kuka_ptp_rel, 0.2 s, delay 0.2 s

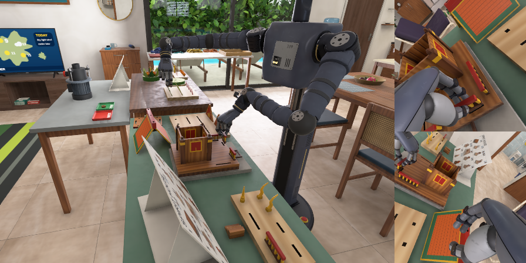R joints 66 77 -66 86 117 -70 -61, 500 -420 301, 0 0 -100, 45 89 1, 23, tips 15 28 124, 24 65 125, 6 65 125, -10 40 66, -22 39 59. L joints 45 12 -91 111 9 -88 78, 369 -83 111, 0 0 -100, -95 31 1, 4, tips 14 -37 125, 24 -56 126, 5 -57 125, -10 -43 56, -22 -42 50. Torso joints 765. Base. Camera 1028 725 632, -47 -76 -44, -85 52 1

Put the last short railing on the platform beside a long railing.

R: GRIP(22.5)
L: PTP_REL {A1 -0.67, A2 0.00, A3 -0.01, A4 -0.24, A5 -1.13, A6 0.18, A7 1.06}
L: GRIP(0.0)
